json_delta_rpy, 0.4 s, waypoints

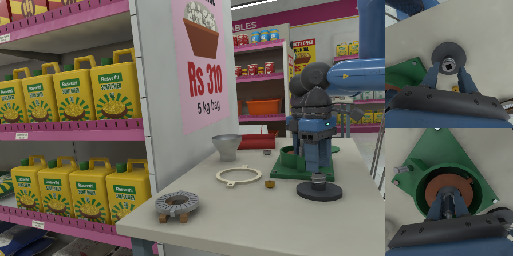R 305 -2 895, 0 0 -100, -84 55 0, 27. L 255 212 917, 0 0 -100, 48 88 0, 46. Base. Camera 246 954 1140, 43 -89 -14, -90 -42 -9

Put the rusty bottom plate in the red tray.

{"right": {"position": {"x": 0.1, "y": 0.1, "z": 0.1}, "grip": 0.41}, "left": {"position": {"x": 0.1, "y": 0.0, "z": 0.0}, "grip": 0.29}}
